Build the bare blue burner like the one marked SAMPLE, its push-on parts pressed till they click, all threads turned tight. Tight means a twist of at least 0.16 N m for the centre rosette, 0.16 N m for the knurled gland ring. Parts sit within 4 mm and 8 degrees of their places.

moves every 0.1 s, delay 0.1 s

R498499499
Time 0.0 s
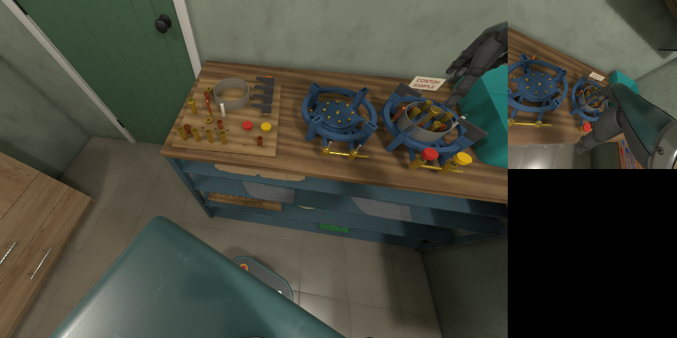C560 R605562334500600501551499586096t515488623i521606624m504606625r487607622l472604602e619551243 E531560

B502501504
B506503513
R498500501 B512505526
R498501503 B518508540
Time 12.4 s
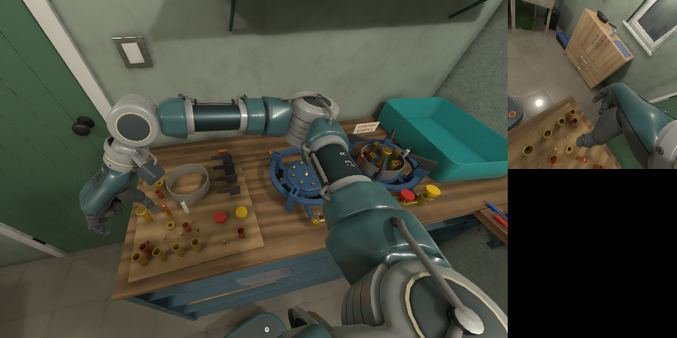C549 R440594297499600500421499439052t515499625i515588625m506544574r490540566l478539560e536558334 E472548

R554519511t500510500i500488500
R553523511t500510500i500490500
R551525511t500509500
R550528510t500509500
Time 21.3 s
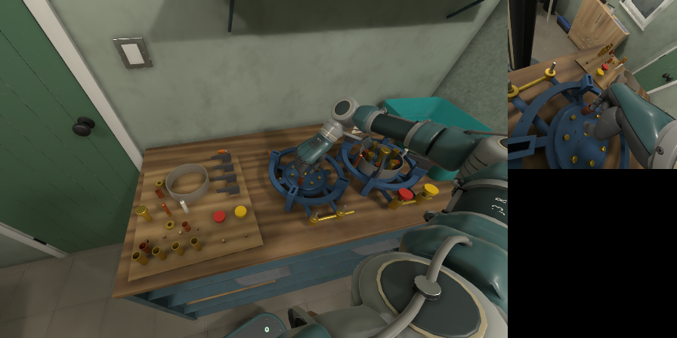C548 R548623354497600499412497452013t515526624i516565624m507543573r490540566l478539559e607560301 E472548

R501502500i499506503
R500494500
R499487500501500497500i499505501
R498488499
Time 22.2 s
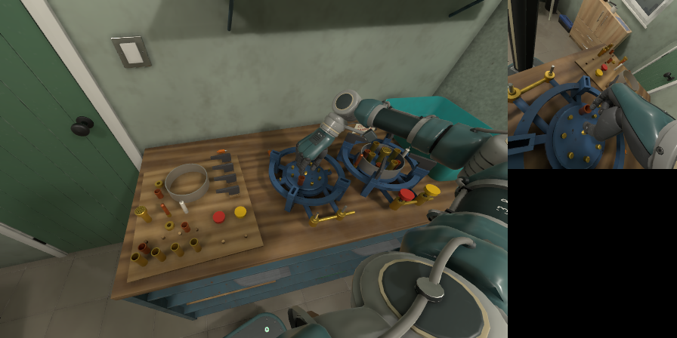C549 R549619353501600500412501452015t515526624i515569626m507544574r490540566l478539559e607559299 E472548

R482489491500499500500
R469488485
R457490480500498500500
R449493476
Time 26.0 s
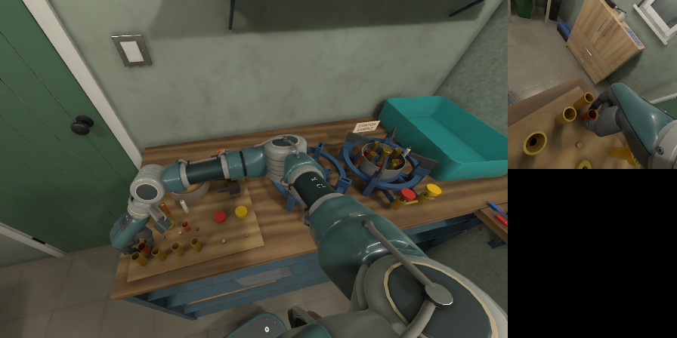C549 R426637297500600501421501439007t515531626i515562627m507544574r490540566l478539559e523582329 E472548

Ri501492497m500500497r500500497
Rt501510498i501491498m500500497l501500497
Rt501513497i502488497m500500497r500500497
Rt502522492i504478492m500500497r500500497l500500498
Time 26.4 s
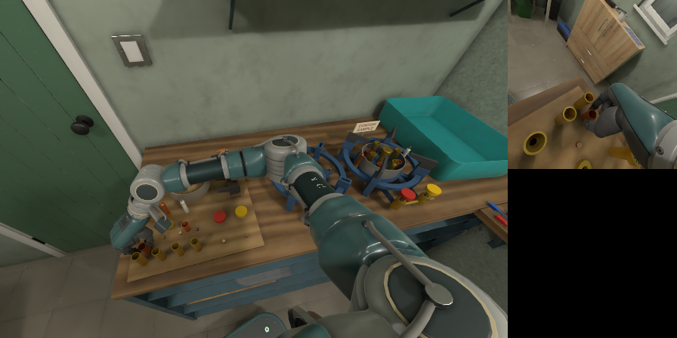C549 R426637297501600501421501439006t515532625i515561626m507544571r490540563l479539557e523582329 E472548

Rt504533485i507468484m500500497r500500497l500500498
Rt504534484i506467483m500500497r500500497l500500498
Rt504534484i506466482m500500497r500500497l500501498
R500497499m500500497l500501498
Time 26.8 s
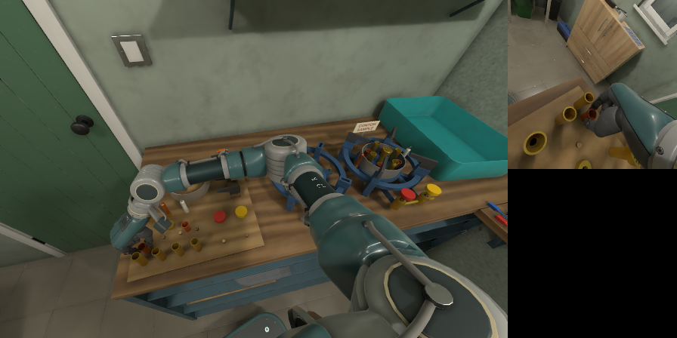C549 R426637297501600501421501439004t515533624i515561626m507544567r491540560l479539554e523581329 E472548

R500494499m500500497r499501498l500501498
R500490499
R501485500t505534484m500501498l500501499e501490503
R509480504500501500500r500501499l500501499e510485506
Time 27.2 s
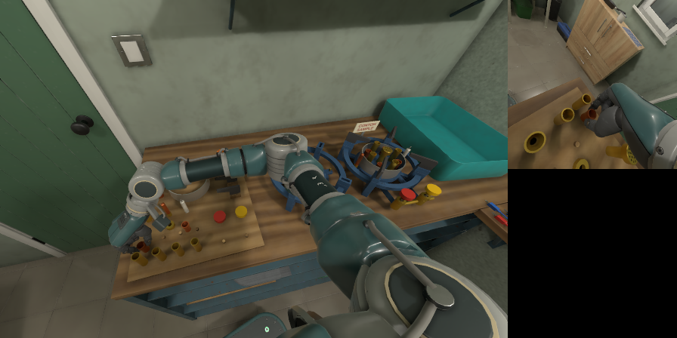C549 R427634297501600501421501439004t514533624i516561626m507544564r490541557l478541552e523580329 E472548

R520477510e521486507
R535478519500502500500
R547480526500503500500t506534484r500502499
R554484529500504500500
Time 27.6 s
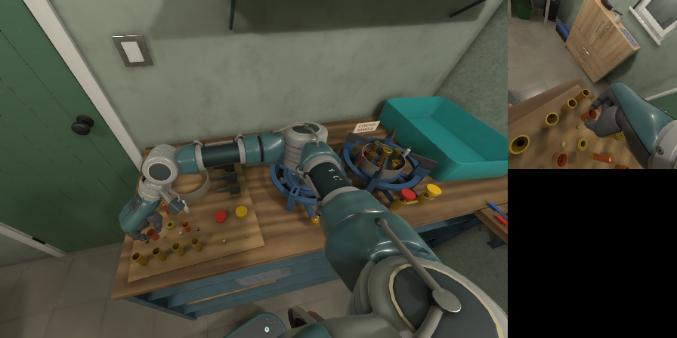C549 R438625304500600501419501441005t514533624i516561626m507545563r490541557l478542551e533575332 E472548

R556488530500504500500e559491496
R556491531499503499500e558490492
R555491531499503499500e555491488
R556493531500503499500e553491484
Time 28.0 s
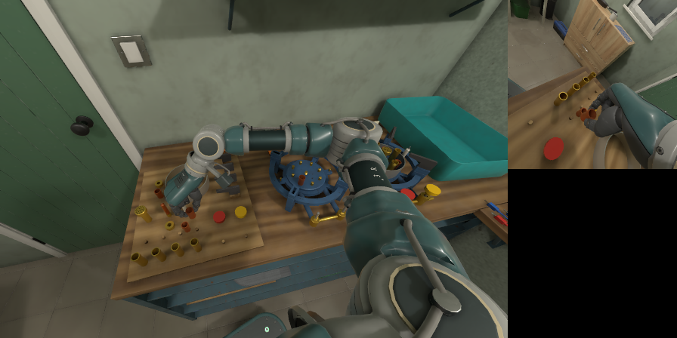C549 R462620318500600500416500445005t514533624i516561626m507545563r490543556l478542551e559571331 E472548

R557494531500504500500
R557494531500504500500
R557495531500503499500
R556497531500503499500
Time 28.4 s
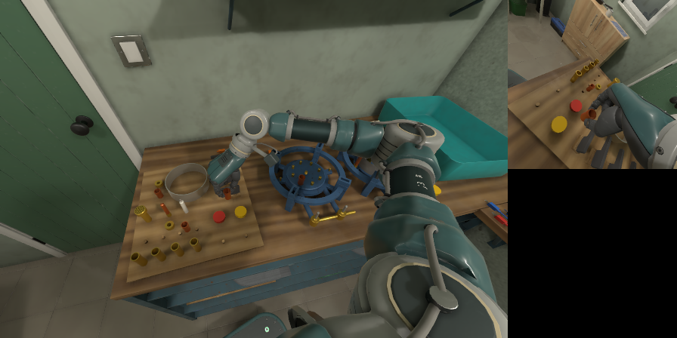C549 R487617332499600500413499450005t514533624i516561626m507545563r490543556l478542551e581567322 E472548

R556497532500504500500
R557498531500504500500e527489479
R557498531500503499500
R556499531500503499500t507534484
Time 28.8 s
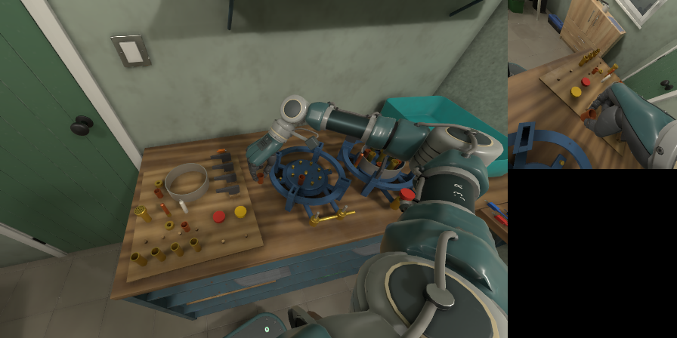C549 R512616346499600499411499455005t514533624i516561626m507545563r490543556l478542551e595563312 E472548

R556500531500504499500
R557501531500504500500
R556502531500503500500
R553505529500503499500
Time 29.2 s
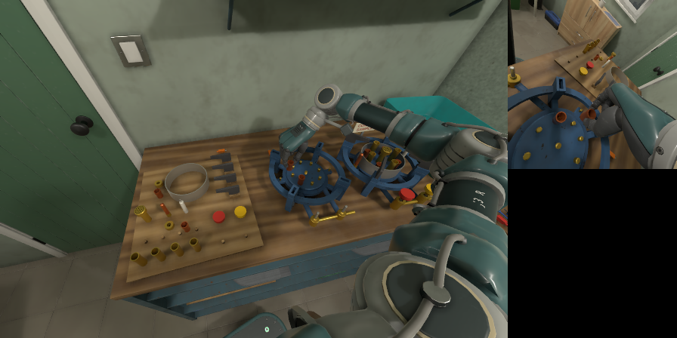C549 R537616361498600499408498460005t517533625i516561626m507545563r490543556l478542551e601561306 E472548

R547507525500503499500
R534509519
R522510512501501499500
R510506505501501499500
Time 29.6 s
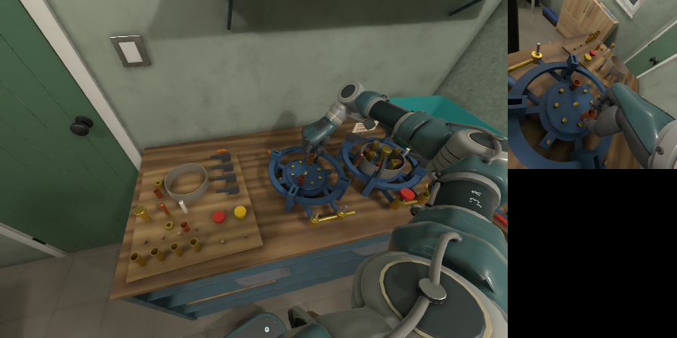C549 R555620371498600498407498463005t517533625i516561626m507545563r490543556l478542551e600563307 E472548

hold
hold
hold
hold
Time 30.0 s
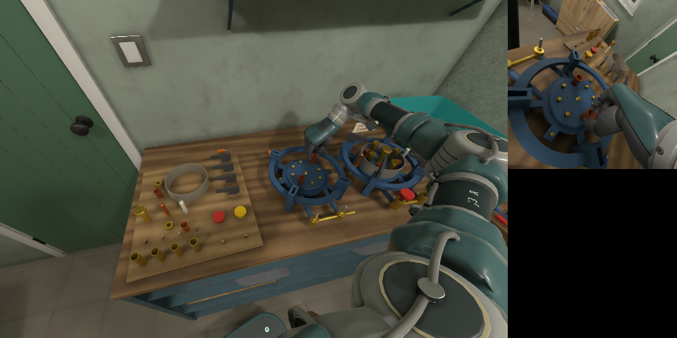C549 R557621372499600499407498464005t517533625i516561626m507545563r490543556l478542551e600563307 E472548

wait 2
R499501499500500501500t503534484i506466483e498499502
R498503500500500502500e497499503
R499503500
R499504499
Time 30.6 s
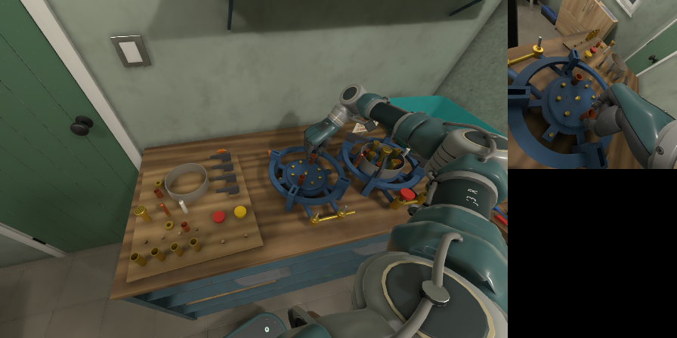C549 R557622372497600499407497464005t517533625i515561626m507545563r490543556l478542551e600562308 E472548

R499505498
R499505498
R499507498
R499508499
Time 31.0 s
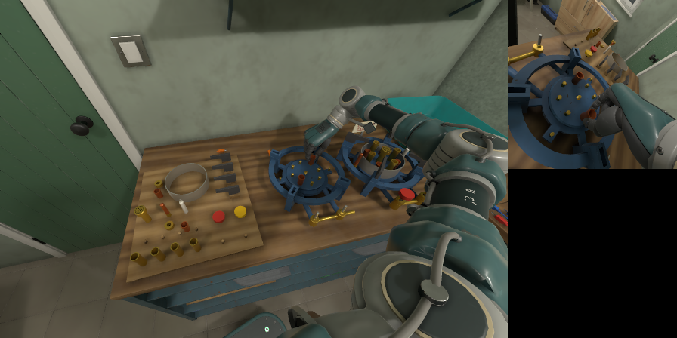C549 R557624373497600499407497464005t517533625i515561626m507545563r490543556l478542551e599563308 E472548

R499508499
R500509498
hold
hold
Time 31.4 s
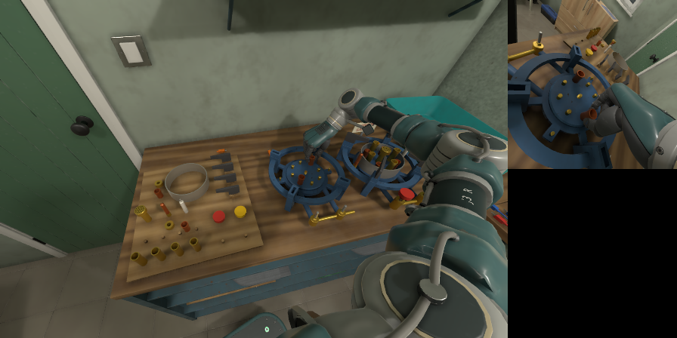C548 R557625373497600499407497464005t517533624i515561626m507545563r490543556l478542551e599564309 E472548

hold
R499505498t501518494i503482493
R499502498t500499500i500499500
R500498498i500501500
R500492498t500499500i500502500
R500484498t500499500i500502500
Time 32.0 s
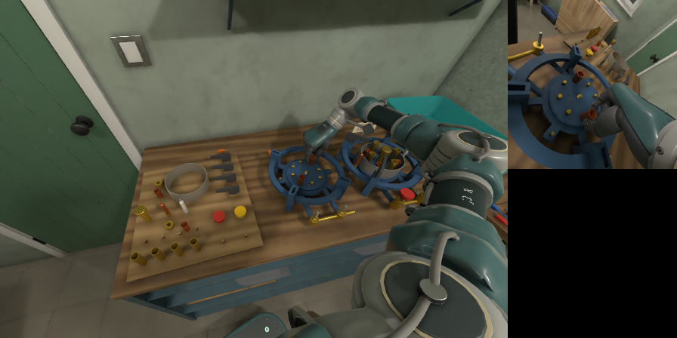C549 R557624373497600499407497464008t517531625i515562626m507545563r490543556l478542551e599563309 E472548

R500479497t500498500i500502500
R504484498500504499500t499494499i499506499m500498503r500499504l501498502
R509492500501507498500i500505499m500498505l501497503
R512498500501509498500t499497500i500503500m500499507r500498507l500498505
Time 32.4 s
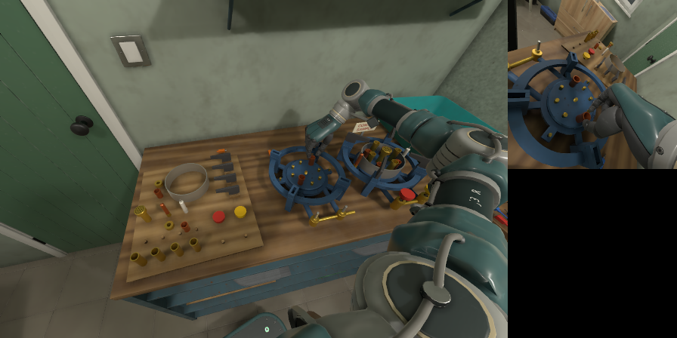C549 R558618372498600499406497466012t516529625i515565626m507544563r490543557l478541551e601562307 E472548

R511502500500508498500m499500506r500500504
R506505499500505498500i500499500r500501503l500500502
R502508499r500500502l501500502
R500511499500500500500m500500502
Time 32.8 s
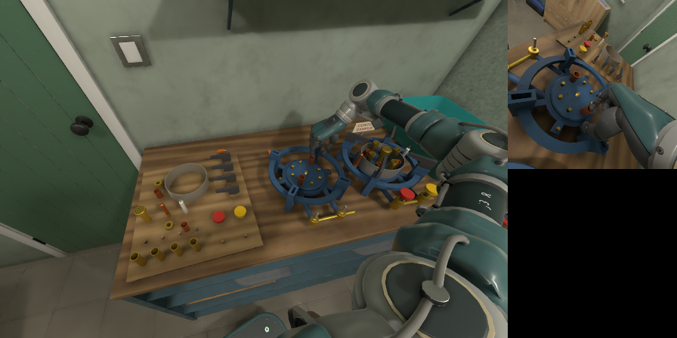C549 R562619373501600499403500476016t516525625i515569626m506543571r490542563l478539556e603561305 E472548

R499513498m500500502l500500502
R500516497m500500502r500499501l500500502
R502519498m500501502r500499501
R502516499i499504502r500499501
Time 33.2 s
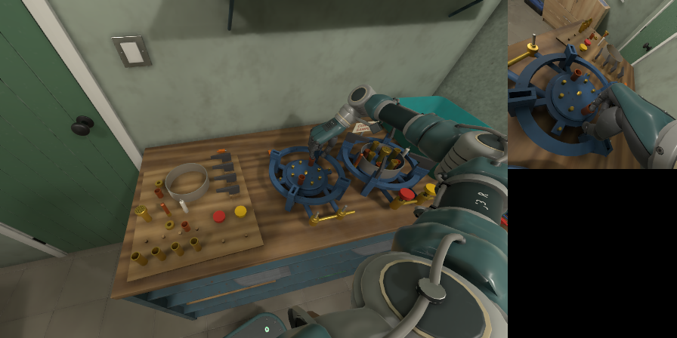C548 R562622374499600500403499477013t516525625i515564624m506543573r490541565l479539558e603562306 E472548

Ri499505502r500500501
R501510500i499506502
R501503500i499507502
R500495500i500507502
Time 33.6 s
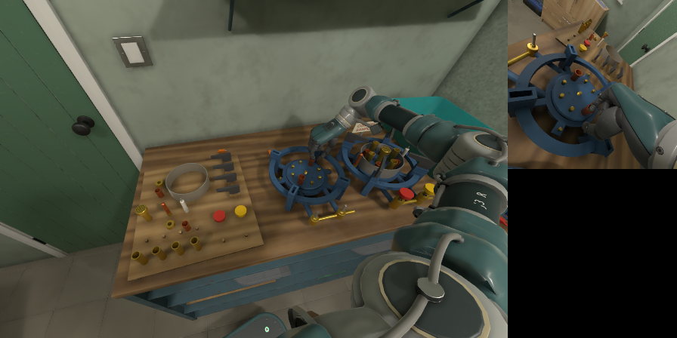C548 R562622374498600500403498477014t516525625i515565625m506544574r490540566l479539559e603562306 E472548

R499487499
R498487499
Ri499500500
R499498497i500497499
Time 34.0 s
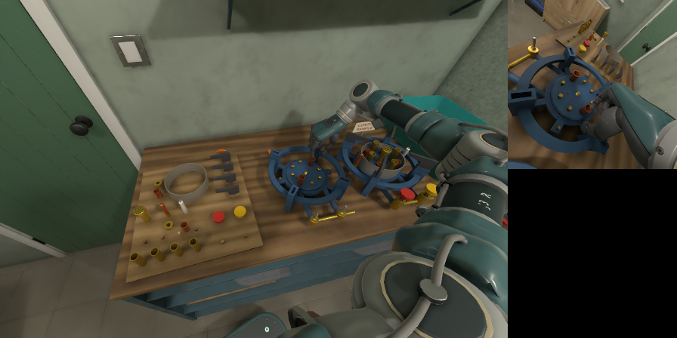C549 R562618373500600499403500477017t516525625i515572627m506544574r490540566l479539559e603561304 E472548

hold
hold
Ri500499500
R494497497500501500500t500497500i500503500
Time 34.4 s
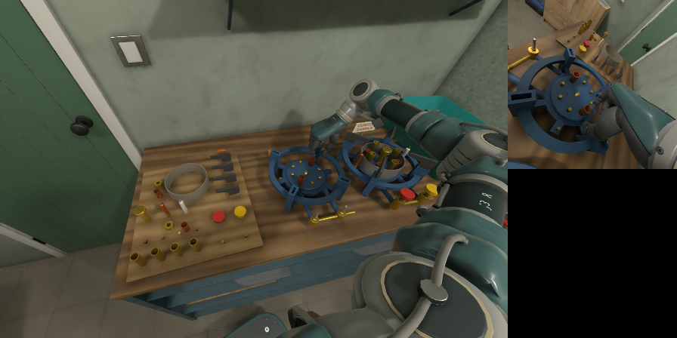C549 R562618373500600499403500476016t516525625i515569626m506544574r490540566l479539559e603561304 E472548

R485491495500503500500
R472489493500507500500
R457490490501510500500
R445493488501512500500t500499500
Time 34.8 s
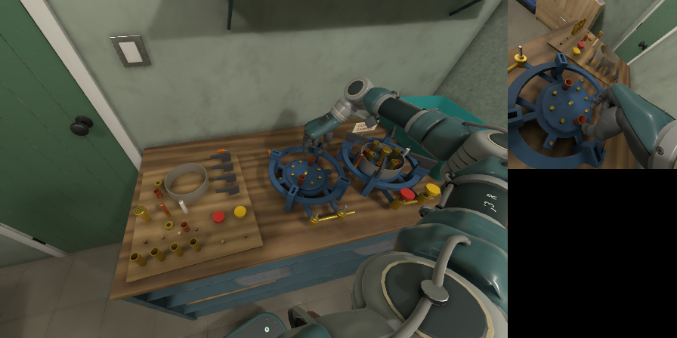C549 R553615371501600499401501484020t515523625i515571626m506544574r490540566l479539559e604560303 E472548

R439496487500514500500
R436498486500515500500e494499508
R436499485500515501500
R436499485500515501500
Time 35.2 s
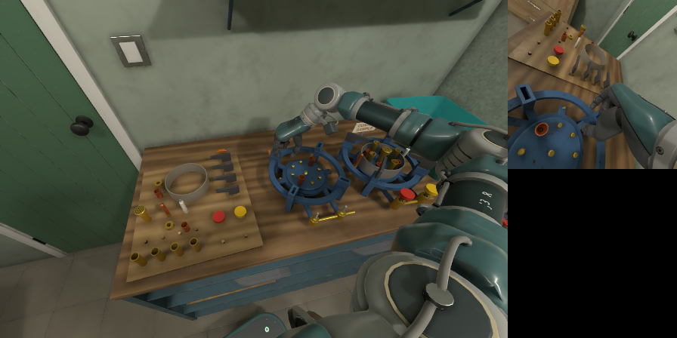C549 R527614366501600500400501505021t515522625i515571626m506544574r490540566l479539559e603560305 E472548

R436501485500515500500
R436502486501515500500
R436503486500515501500
R436503485500516501500e465506526
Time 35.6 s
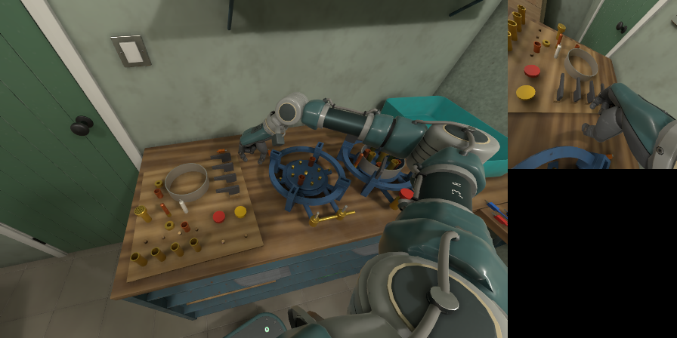C549 R499615360501600500404501527021t515522625i515572626m506544574r490540566l479539559e594563313 E472548

R437503485500516500500e459505527
R437504486501515500500e454506526
R437506486501515501500e448508524
R436507486500515501500
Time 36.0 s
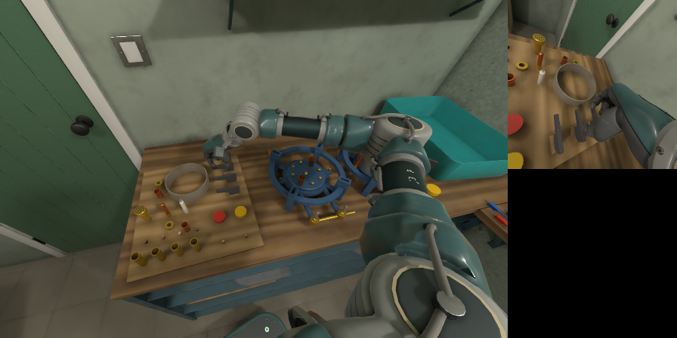C549 R472617355501600500412501548021t515522625i515572626m506544574r490540566l479539559e576565325 E472548

R437508486500515500500
R437509486500515500500
R438511485501515500500
R441513486501514501500e435510500
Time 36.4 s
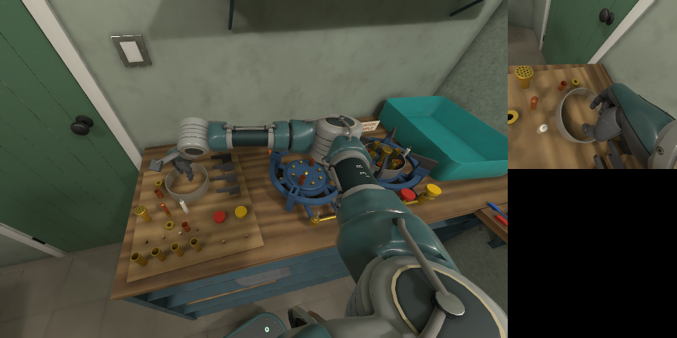C549 R444620349501600500425501566021t515522625i515572626m506544574r490540566l479539559e549570332 E472548

R446515488501513501500
R458516490500511500500
R472518492500507500500
R486514496
